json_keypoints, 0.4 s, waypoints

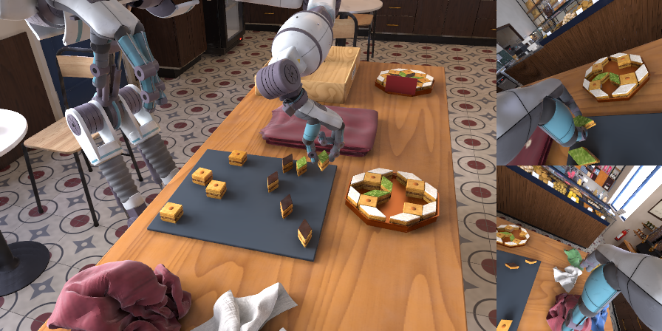R 573 -391 406, 0 0 -100, 100 0 0, 119, tips 21 -14 152, 30 130 154, 6 130 155. L 687 95 64, 2 0 -100, -68 -73 -1, 11, tips 21 -35 153, 23 -79 155, 9 -55 87. Base. Camera 1122 -764 652, -53 65 -54, 79 61 -5
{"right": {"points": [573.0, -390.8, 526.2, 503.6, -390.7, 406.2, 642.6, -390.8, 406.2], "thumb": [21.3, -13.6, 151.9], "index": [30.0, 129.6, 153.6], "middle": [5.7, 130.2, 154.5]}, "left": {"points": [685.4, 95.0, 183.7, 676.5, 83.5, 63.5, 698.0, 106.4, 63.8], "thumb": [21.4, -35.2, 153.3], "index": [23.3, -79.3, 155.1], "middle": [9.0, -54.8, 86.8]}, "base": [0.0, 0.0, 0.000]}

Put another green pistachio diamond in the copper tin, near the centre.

{"right": {"points": [572.9, -390.7, 526.2, 503.4, -390.7, 406.2, 642.4, -390.8, 406.2]}, "left": {"points": [732.5, 86.0, 205.7, 727.0, 79.0, 85.6, 739.9, 94.4, 85.8], "thumb": [22.3, -43.6, 151.5], "index": [24.3, -71.5, 153.3], "middle": [9.0, -54.8, 81.4]}, "base": [-0.1, -0.1, 0.000]}
